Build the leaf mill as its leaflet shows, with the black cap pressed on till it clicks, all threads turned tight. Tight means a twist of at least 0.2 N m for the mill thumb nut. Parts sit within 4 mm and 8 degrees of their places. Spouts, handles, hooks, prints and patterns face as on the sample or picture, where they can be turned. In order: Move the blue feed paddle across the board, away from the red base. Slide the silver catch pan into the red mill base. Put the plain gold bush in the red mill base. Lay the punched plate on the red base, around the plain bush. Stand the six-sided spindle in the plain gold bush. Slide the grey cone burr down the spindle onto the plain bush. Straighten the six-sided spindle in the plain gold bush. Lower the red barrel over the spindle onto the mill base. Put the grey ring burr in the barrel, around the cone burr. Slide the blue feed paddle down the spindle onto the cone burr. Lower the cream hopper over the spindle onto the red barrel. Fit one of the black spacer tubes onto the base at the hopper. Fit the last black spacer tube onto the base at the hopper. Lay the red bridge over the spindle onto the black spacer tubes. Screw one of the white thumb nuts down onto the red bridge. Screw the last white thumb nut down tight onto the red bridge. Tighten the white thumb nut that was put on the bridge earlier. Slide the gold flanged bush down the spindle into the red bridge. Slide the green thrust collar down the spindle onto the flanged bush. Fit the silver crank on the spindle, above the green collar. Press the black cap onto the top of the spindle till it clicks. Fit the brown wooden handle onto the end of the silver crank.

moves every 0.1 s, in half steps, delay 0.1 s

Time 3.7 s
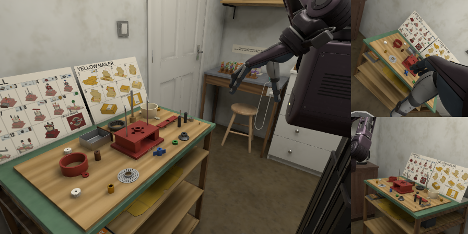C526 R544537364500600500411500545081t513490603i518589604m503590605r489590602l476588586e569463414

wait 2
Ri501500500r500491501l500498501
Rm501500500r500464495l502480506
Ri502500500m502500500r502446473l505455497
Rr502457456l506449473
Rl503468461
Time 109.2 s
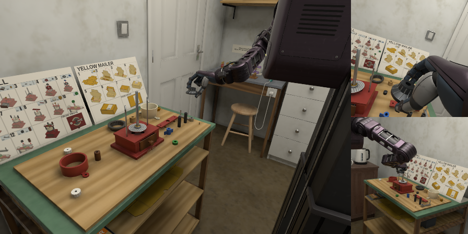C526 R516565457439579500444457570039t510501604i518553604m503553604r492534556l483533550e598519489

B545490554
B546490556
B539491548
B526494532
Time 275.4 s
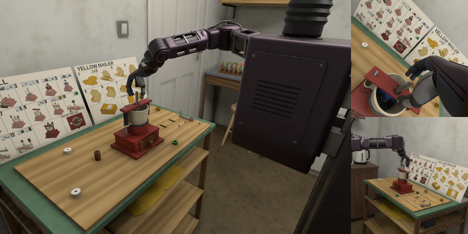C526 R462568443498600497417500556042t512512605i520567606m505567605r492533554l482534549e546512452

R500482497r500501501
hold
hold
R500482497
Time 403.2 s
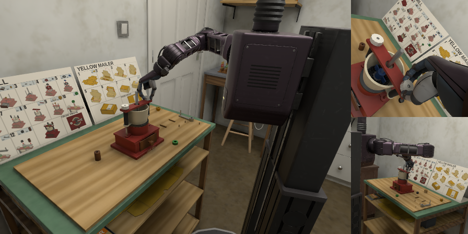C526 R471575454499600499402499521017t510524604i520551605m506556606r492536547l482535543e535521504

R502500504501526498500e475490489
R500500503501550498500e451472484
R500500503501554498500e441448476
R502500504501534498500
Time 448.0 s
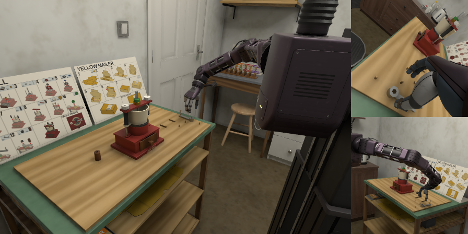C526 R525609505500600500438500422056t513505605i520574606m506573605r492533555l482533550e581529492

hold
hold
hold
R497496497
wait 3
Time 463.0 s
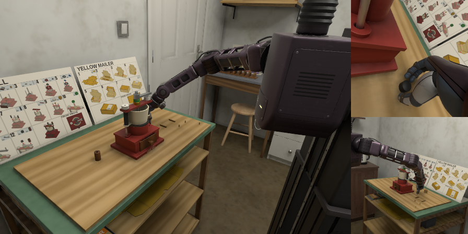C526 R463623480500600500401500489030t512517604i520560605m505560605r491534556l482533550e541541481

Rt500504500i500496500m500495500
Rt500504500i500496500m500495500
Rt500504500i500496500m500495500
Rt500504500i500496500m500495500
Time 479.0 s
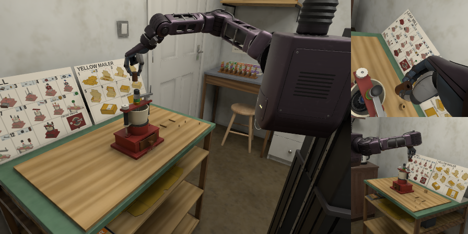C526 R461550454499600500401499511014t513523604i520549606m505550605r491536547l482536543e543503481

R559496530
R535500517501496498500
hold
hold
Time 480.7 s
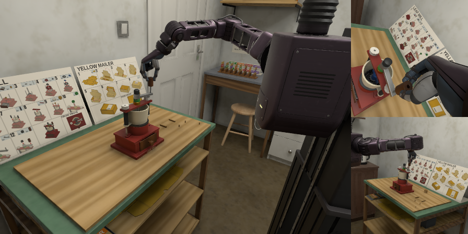C526 R474557457502600498400502507014t512523605i520548606m505550605r491536547l482536543e556508488

hold
R500516497
R498532496
R498534496
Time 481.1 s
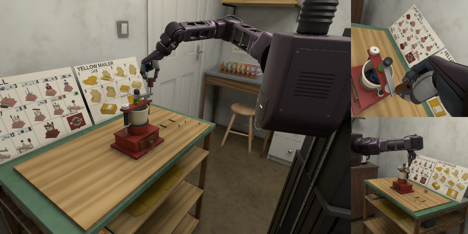C526 R474558457502600498400502507014t512523605i520548606m505550605r491536547l482536543e556509488

R497524497
R493512502496500502500
R483504507495500503500
R475500510495500503500
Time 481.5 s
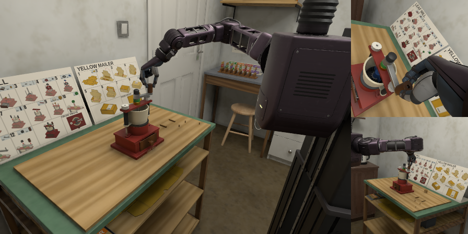C526 R473564457502600497400502506014t512523605i520548606m505550605r491536547l482536543e555511488

R472498508497500500500e482492493
R483498501503500497500
R497496492510500495500
R510496485511500496500t503513496i500495498m499494498
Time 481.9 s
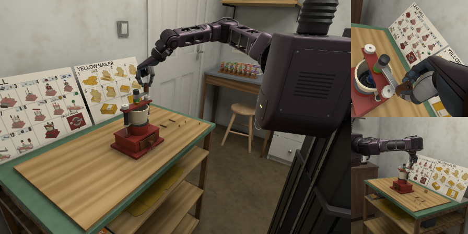C526 R469563459502600495400502506014t511523605i520548605m505550605r491536547l482536543e553510487

R516496485507500498500
R519498484
R517500486501500498500t503514496i499497499
hold
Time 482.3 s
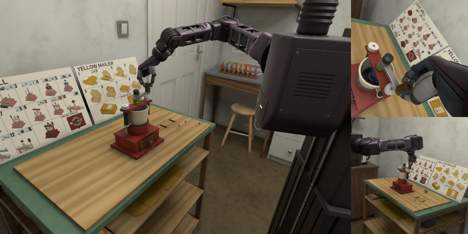C526 R471563458503600500400503507013t512523604i521547605m504551606r491536547l482536543e553509487

R504500493
hold
hold
hold
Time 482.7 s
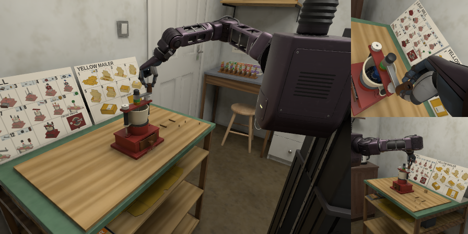C526 R473563457504600500400504507013t512523604i521548605m504550606r491536547l482536543e553509487

Rt501507499i499498500m500497499
Rt499500500i500499500m500499500
Rt500498500i500502500m500502500
Rt500496500i500505500m500504500
Rt501491500i500515500m500513500r500500501l500500501
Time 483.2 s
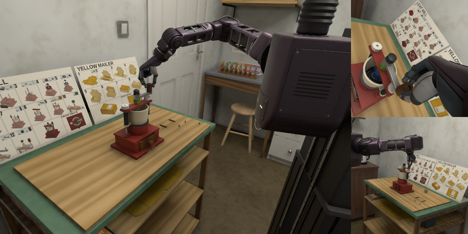C526 R473563456504600500400504507017t511521605i521549605m504552606r491536547l482536543e553509487

Rt501492500i500513500m500511500r500497503l501497503
Rt501498500r500498505l500499503
Rm501502500r500499503l500498504
Rr500500502l500499503
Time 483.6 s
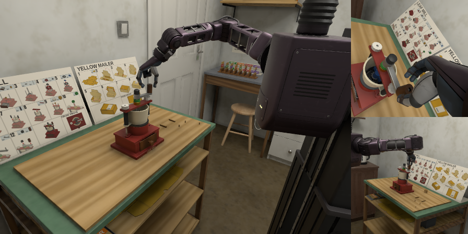C526 R472563457504600500400504507036t512514605i520562605m504563606r492533551l482534546e553509487

Rr500500502l501499503
R501490498
R501476498m500499499r500500502
R501456498r500500502l500500501
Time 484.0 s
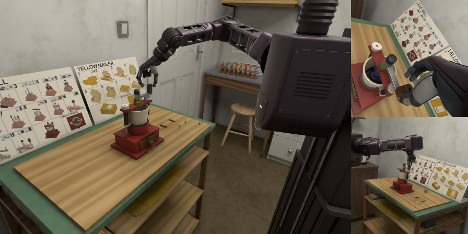C526 R473562457504600500400504507035t513516605i521563605m505563606r492534553l482533549e553509487

R501440496
R501436496
R501446496
R501464498i499500500
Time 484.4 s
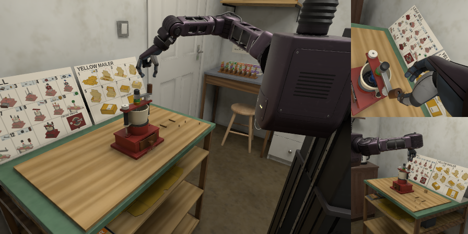C526 R473551457504600500400504507034t513516605i521563605m505562605r492533555l482533550e554506487

hold
hold
hold
R504522501500500503500t500505500i500495500m500496500e507504504
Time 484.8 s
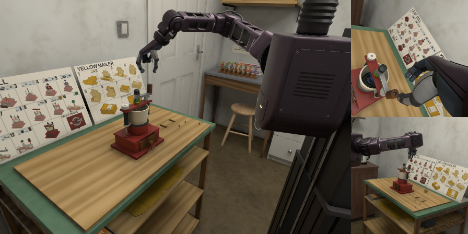C526 R473548457504600500400504507034t513516605i520563605m505562605r492533555l482533550e554504486

R507544504500500506500
R509556505499500507500t500505500i500494500m500496500
R507558504t500505500i500494500m500496500
R504548501500500503500t500504500i500494500m500496500
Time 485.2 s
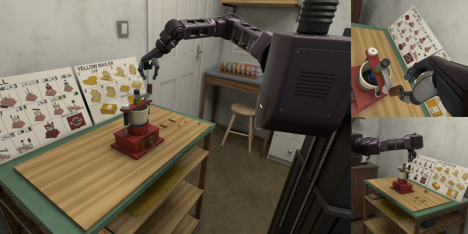C526 R474556458501600500400501507024t513521605i520557606m505558605r492533555l482533550e556507488

R501538498t500504500i500494500m500496500
R500522497t500504500i500494500m500496500
Rt500501500i500494500m500496501
Rt500503499i500498499m500499500
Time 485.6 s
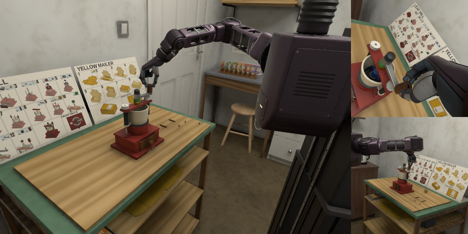C526 R474563458500600500400500507016t513524605i520551606m505554605r492533555l482533550e556510488

Rt500508498i499497499m500498499r500500499l500500499
Rt501513496i499496498m500497498r500500498l501500498
Rt501513496i499495498m500495498r500500497
Rt501513496i499493497m500494497l501500498
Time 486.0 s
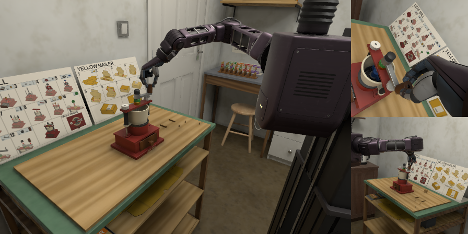C526 R474563458500600500400500507014t513526604i520550606m505554605r492533554l482533549e556510488

Rt501512497r500500498l501500498
Ri499493498m499493497r500500498
R496500499r500500498l500500498
R483500501503500503500
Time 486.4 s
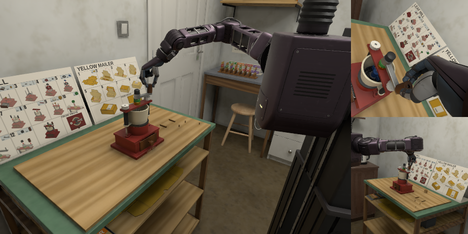C526 R474563458500600500400500507013t513526604i520550605m505553605r492533551l483533547e556510488

R476500503504500501500m500494498r500500498l500500498
R473500503
R483500498505500497500
R497500492510500495500
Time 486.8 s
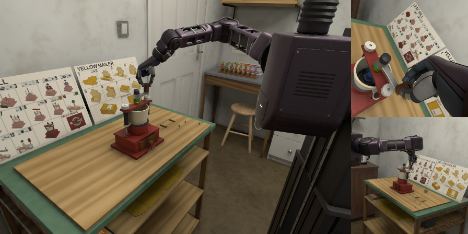C526 R469563459500600502400500507013t512526604i520549605m505553605r492533549l482533544e553510487

R509498487511500496500
R516498485507500498500
R517500486504500498500t504513496i499495498r500501499l500501499
R516500487
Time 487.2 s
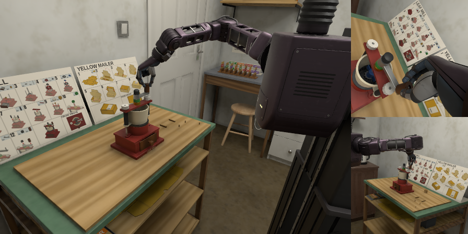C526 R471563458502600508400502507012t512526604i520548605m505553605r492533549l482533544e551509486

R512500489
hold
Rt501512496i499497499m500493497r500501499l500501499
R501500496
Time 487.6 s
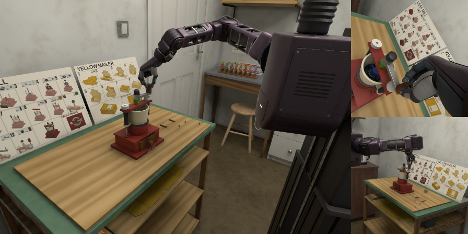C526 R473563457503600508400502507011t514526604i520547605m505553605r492534548l482534543e552509487

Re503494500
hold
Rr499501500l500501500
hold
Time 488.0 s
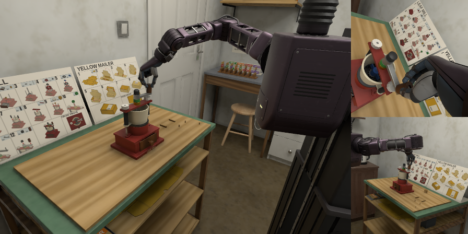C526 R473563457503600508400502507011t514526604i520547605m505553605r492535547l482535543e552508487

Rt500509498i499498499m500495498
Rt500503500i500499500m500498500r501500500l500499500
Rt500499500i500501500m500501500r501499500
Rt500497500i500503500m500503500
Rt500495500i500506500m500505500
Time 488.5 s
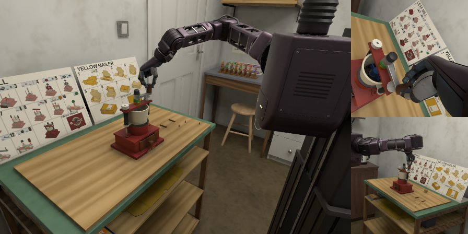C526 R473563456503600508400502507014t513525605i520548605m505555605r492535547l481534543e552508487

Rt500490500i500514501m500510500r500499503l500500502
Rt500493500m500506500l501499502
R501498498i500508500r499499506l501499505
Rl500500503
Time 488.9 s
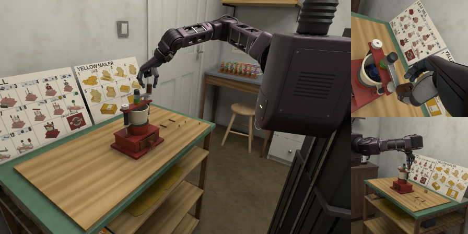C526 R473563456503600508400502507033t513517605i520561606m505563605r492534550l482534545e552508487

Rl500500502
R501496498m501500500r500500502l500500501
R501484498l500500501
R500466497l500500501
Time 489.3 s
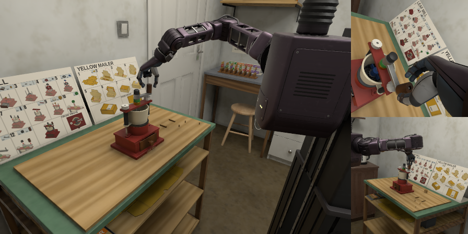C526 R473563457503600508400502507034t513516605i520562605m505563605r492533554l482533548e552508487

R501448496t499500500r500501501l500500501
R501436496
R503440497l501500501
R501456498
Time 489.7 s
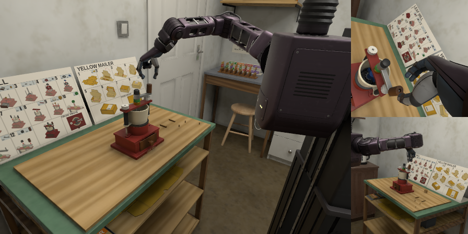C526 R473552456503600508400502507034t512516605i520562605m506563605r492534555l482533549e553505486

R501476498
R500490497l500499501
hold
hold
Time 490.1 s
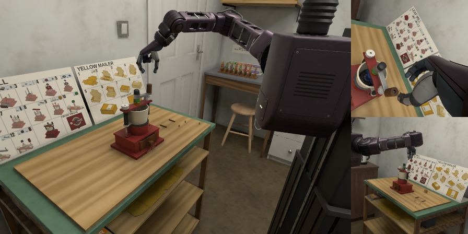C526 R473548456503600508400502507034t512516605i520562605m506563605r492534555l482533550e554503486

hold
hold
hold
hold
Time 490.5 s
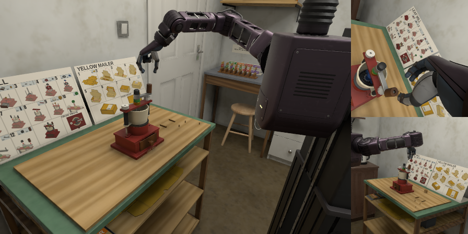C526 R473548456503600508400502507034t512516605i520562605m506563605r492534555l482532550e554503486

hold
hold
hold
hold
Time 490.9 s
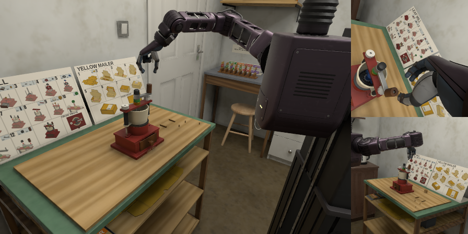C526 R473548456503600508400502507034t512516605i520562605m506563605r492534555l482532550e554503486

done
